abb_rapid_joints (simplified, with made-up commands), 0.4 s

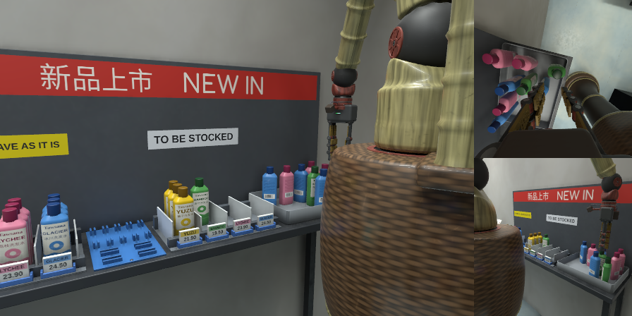R joints 57 17 37 91 1 35 41, 331 -459 200, 0 1 -100, -99 15 0, 38. Torso joints 417. Base. Camera -35 662 368, 58 -80 -16, -81 -59 0
MoveAbsJ [57.1,17.5,36.6,90.6,0.8,35.4,40.9], v10, fine, tool0;
g_MoveTo 38.5;
Set_torso [416.5];
Set_base [0.0,0.0,0.0];

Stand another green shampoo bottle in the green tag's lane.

MoveAbsJ [60.1,20.7,36.7,88.1,0.1,34.4,43.8], v150, fine, tool0;
Set_base [-0.1,-0.2,0.0];
